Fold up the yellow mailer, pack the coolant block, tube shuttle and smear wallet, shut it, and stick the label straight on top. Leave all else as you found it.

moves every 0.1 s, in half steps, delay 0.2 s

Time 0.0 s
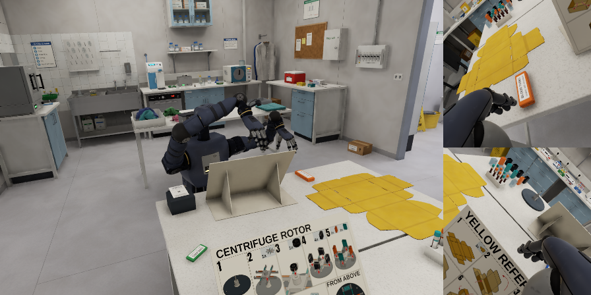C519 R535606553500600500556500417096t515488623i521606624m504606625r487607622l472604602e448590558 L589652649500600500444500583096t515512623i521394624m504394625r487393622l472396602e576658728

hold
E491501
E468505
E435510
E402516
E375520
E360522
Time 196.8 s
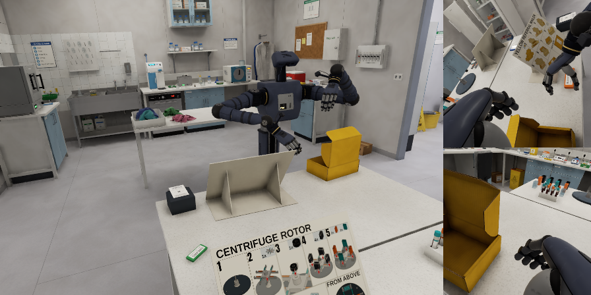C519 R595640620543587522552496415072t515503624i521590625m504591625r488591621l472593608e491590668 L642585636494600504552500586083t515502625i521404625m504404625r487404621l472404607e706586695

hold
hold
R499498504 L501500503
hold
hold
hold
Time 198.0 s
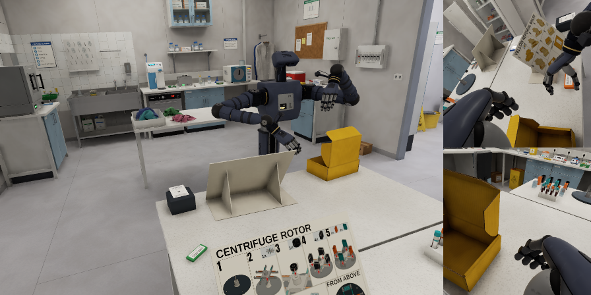C519 R593639620543587522551496414072t515503624i521590625m504591625r488591621l472593608e489590669 L641585636494600503553500585083t515502625i521404625m504404625r487404621l472404607e705586693

R498500499 L498500499 B508500468
B509500462
L498498499 B511500457
R498500500 B512499452
L498500500 B513499446
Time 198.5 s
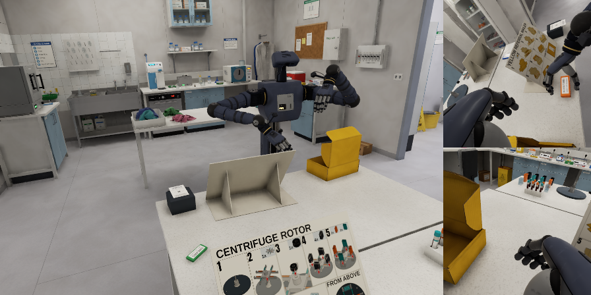C519 R578639617546587517541496409072t515503624i521590625m504591625r488591621l472593608e480590680 L628585628494600504562500578083t515502625i521404625m504404625r487404621l472404607e697586676

B514499442
R498500502 B515499438
B517499434
L498500500 B518499429
B518499426
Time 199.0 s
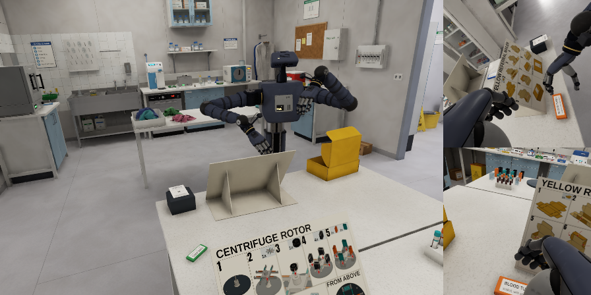C519 R553639617548587508523496403072t515503624i521590625m504591625r488591621l472593608e469590695 L604585618495600505576500565083t515502625i521404625m504404625r487404621l472404607e683586654

B518499423
B519498420
B520498417
B521498417
B521498416
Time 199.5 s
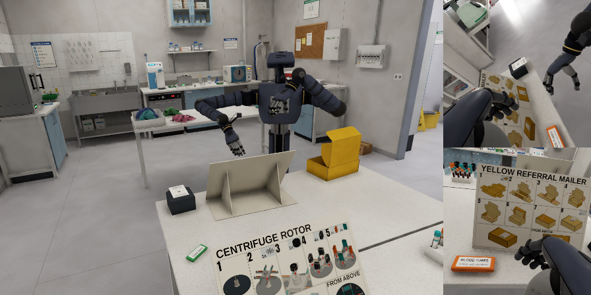C519 R514639627548587493492496400072t515503624i521590625m504591625r488591621l472593608e457590731 L562585613497600506592500539083t515502625i521404625m504404625r487404621l472404607e644586620

B521498414
B521498414
B522498414
B522498414
B521498414
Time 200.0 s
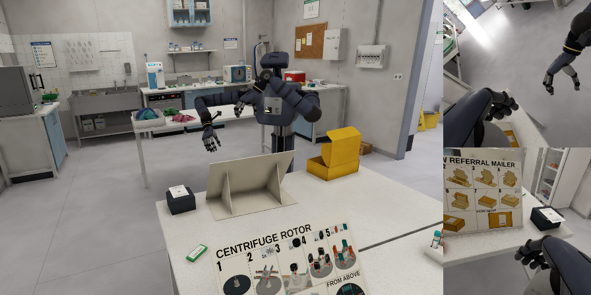C519 R479639649543587478462496408072t515503624i521590625m504591625r488591621l472593608e458590765 L519585620499600507600500508083t515502625i521404625m504404625r487404621l472404607e600586601

B520498416
B520498418
B520498420
B519498422
B518498425
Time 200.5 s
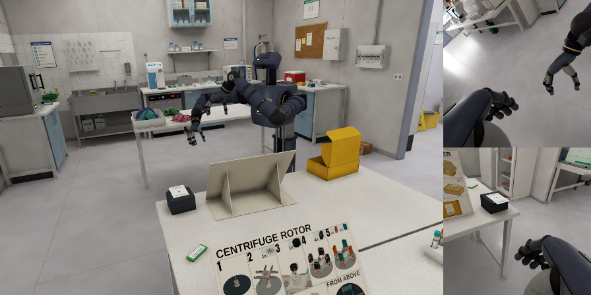C519 R454639677535587467437496422072t515503624i521590625m504591625r488591621l472593608e465590792 L485585638501600507598500480083t515502625i521404625m504404625r487404621l472404607e562586597

B517498429
B517498432
B516498436
B515498441
B513499446
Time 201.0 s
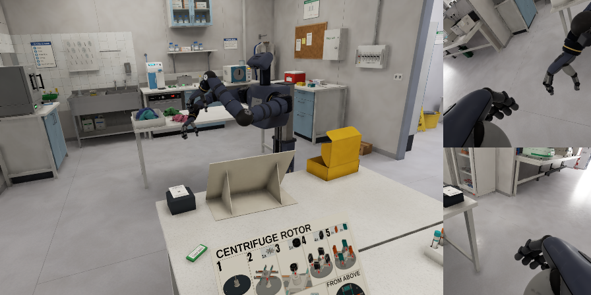C519 R439639711525587458418496443072t515503624i521590625m504591625r488591621l472593608e481590817 L458585664503600506588500453083t515502625i521404625m504404625r487404621l472404607e521586604

B512499450
B511499454
L502498499 B509499459
R500500498 B508499466
B507499471
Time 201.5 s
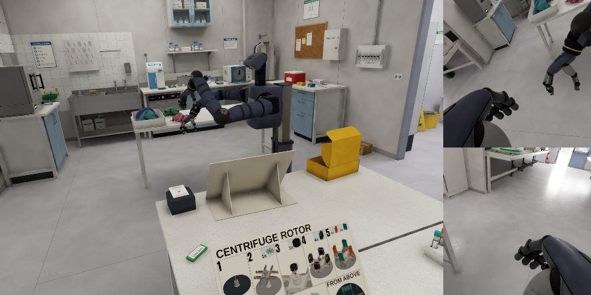C519 R434639736516587454408496460072t515503624i521590625m504591625r488591621l472593608e497590832 L444585687504600505577500437083t515502625i521404625m504404625r487404621l472404607e493586615

L503500496 B505499477
B503499483
R500498498 B502499489
hold
R500500498 L500500498
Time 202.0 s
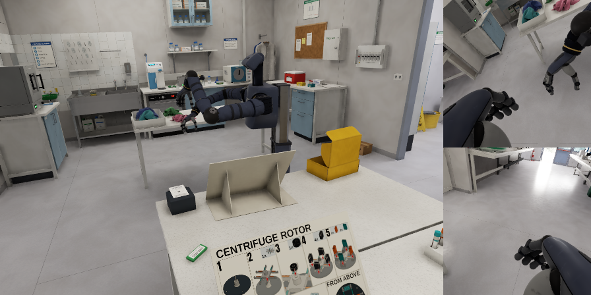C519 R434639749511587453405496470072t515503624i521590625m504591625r488591621l472593608e506590839 L438585699505600505571500429083t515502625i521404625m504404625r487404621l472404607e480586623

hold
hold
hold
B500500500
B502500501
